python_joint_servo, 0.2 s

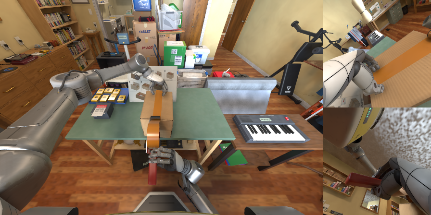R joints -17 13 -37 106 -41 61 63, 294 43 978, 11 99 0, 9 -1 100, 17, tips 15 29 134, 25 59 134, 8 66 136, -10 74 131. L joints 78 33 -77 51 -55 65 109, 712 22 1009, 0 -1 -100, 4 100 -1, 50, tips 13 -18 134, 25 -84 135, 7 -84 135, -12 -85 131. Torso joints 767. Base. Head 0 46. Camera 132 0 1468, 70 0 -72, 0 -100 0
right.servo_j([-0.300, 0.219, -0.638, 1.843, -0.722, 1.060, 1.094])
right.gripper.move(0.017)
right.move_thumb(0.015, 0.029, 0.134)
right.move_index(0.025, 0.059, 0.134)
right.move_middle(0.008, 0.066, 0.136)
right.move_ring(-0.010, 0.074, 0.131)
left.servo_j([1.369, 0.577, -1.348, 0.882, -0.956, 1.130, 1.900])
left.gripper.move(0.050)
left.move_thumb(0.013, -0.018, 0.134)
left.move_index(0.025, -0.084, 0.135)
left.move_middle(0.007, -0.084, 0.135)
left.move_ring(-0.012, -0.085, 0.131)
torso.move(0.767)
base.move(0.000, 0.000, 0.000)
head.move(-0.001, 0.798)

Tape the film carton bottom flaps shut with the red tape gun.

right.servo_j([-0.248, 0.213, -0.633, 1.703, -0.722, 1.203, 0.938])
right.gripper.move(0.002)
right.move_thumb(0.019, 0.073, 0.114)
right.move_index(0.023, 0.049, 0.130)
right.move_middle(0.006, 0.046, 0.125)
right.move_ring(-0.012, 0.063, 0.128)
left.servo_j([1.363, 0.569, -1.352, 0.870, -0.957, 1.131, 1.892])
left.gripper.move(0.052)
left.move_thumb(0.013, -0.017, 0.134)
left.move_index(0.025, -0.085, 0.135)
left.move_middle(0.006, -0.085, 0.136)
